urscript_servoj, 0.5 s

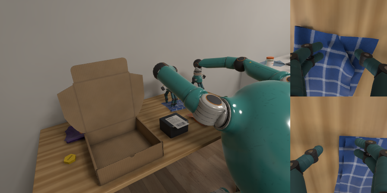R joints 131 37 -102 45 115 -81 -158, 690 -109 830, 4 1 -100, -98 -19 -4, 60, tips 0 -39 145, 12 38 147, -12 38 147. L joints 139 48 -114 71 -62 81 52, 611 164 827, -7 13 -99, 98 17 -5, 60, tips 0 40 146, 12 -38 147, -12 -38 147. Torso joints 325. Base. Camera -398 628 1362, 89 -25 -39, -30 -95 -9
servoj([2.2819, 0.6381, -1.7802, 0.7802, 2.0063, -1.4137, -2.7604]) # right
rq_move(133) # right
set_thumb([0.000, -0.039, 0.145]) # right
set_index([0.012, 0.038, 0.147]) # right
set_middle([-0.012, 0.038, 0.147]) # right
servoj([2.4203, 0.8344, -1.9903, 1.2307, -1.0809, 1.4062, 0.9012]) # left
rq_move(133) # left
set_thumb([0.000, 0.040, 0.146]) # left
set_index([0.012, -0.038, 0.147]) # left
set_middle([-0.012, -0.038, 0.147]) # left
set_torso([0.325])
set_base([0.000, 0.000, 0.0000])

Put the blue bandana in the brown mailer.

servoj([2.2955, 0.6399, -1.7716, 0.7730, 2.0060, -1.4343, -2.7634]) # right
rq_move(183) # right
set_thumb([0.000, -0.027, 0.145]) # right
set_index([0.012, 0.026, 0.147]) # right
set_middle([-0.012, 0.026, 0.147]) # right
servoj([2.4397, 0.8658, -1.9798, 1.2631, -1.0837, 1.3940, 0.9105]) # left
rq_move(182) # left
set_thumb([0.000, 0.028, 0.146]) # left
set_index([0.012, -0.026, 0.147]) # left
set_middle([-0.012, -0.026, 0.147]) # left
